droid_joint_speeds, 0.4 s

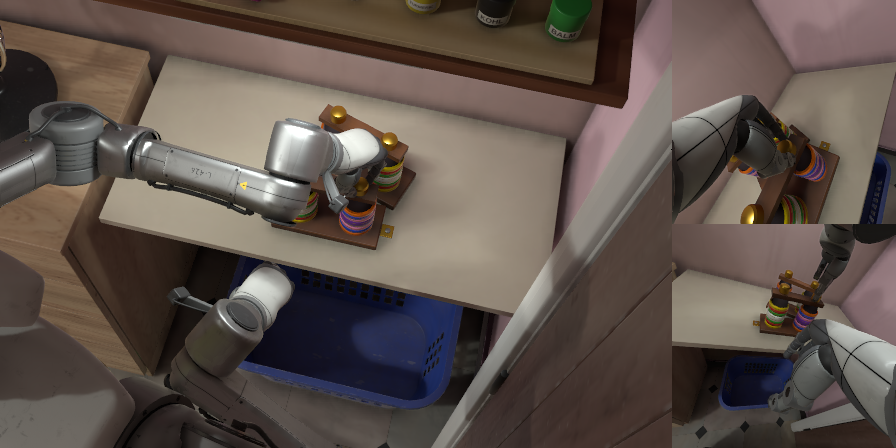R joints 12 32 -68 141 -15 -98 90, 384 -83 103, 6 25 -97, 98 -21 0, 44, tips 12 9 134, 16 92 135, 7 47 80, -11 43 71. L joints 57 11 -67 92 23 -77 62, 622 -155 147, 2 -1 -100, -91 41 -2, 8, tips 16 -34 133, 16 -69 135, 7 -48 69, -11 -45 61. Torso joints 862. Base. Camera 13 -385 1287, 41 18 -89, 44 -90 2

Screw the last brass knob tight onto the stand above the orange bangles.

[0.00, 0.00, 0.00, 0.00, 0.00, 0.00, 0.00, 0.58, 0.000, 0.000, 0.000, 0.000, 0.000, 0.000, 0.000, 0.000, 0.000, 0.000, 0.000, 0.000, 0.00, 0.00, 0.00, 0.01, 0.00, 0.00, 0.00, 0.90, -0.014, 0.110, 0.055, -0.022, -0.110, 0.060, 0.000, 0.000, 0.000, 0.000, 0.000, 0.000, 0.000, 0.000, 0.000, 0.000]
